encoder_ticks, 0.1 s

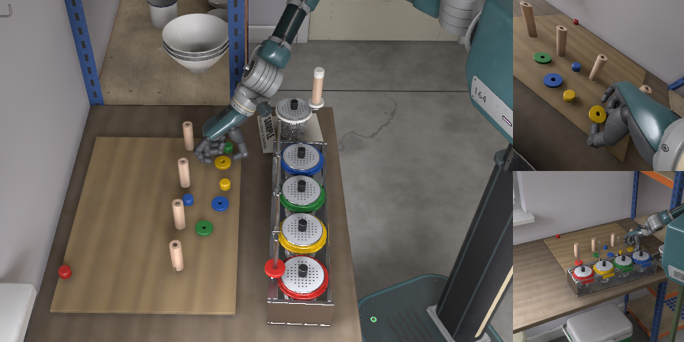R joints 81 73 -119 103 33 -25 85, 513 -316 13, 5 24 -97, 98 -18 0, 29, tips 16 16 107, 16 78 107, 6 43 74, -10 40 66, -22 39 59. Torso joints 775. Base. Camera 829 629 1047, -27 -63 -73, -92 38 1
2971,2882,700,3223,2429,1763,3014,29,16,16,107,16,78,107,6,43,74,-10,40,66,-22,39,59,775,0,0,2048

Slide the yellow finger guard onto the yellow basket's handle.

2950,2876,709,3212,2405,1770,3035,29,16,16,107,16,78,107,6,43,74,-10,40,66,-21,39,59,775,0,0,2048
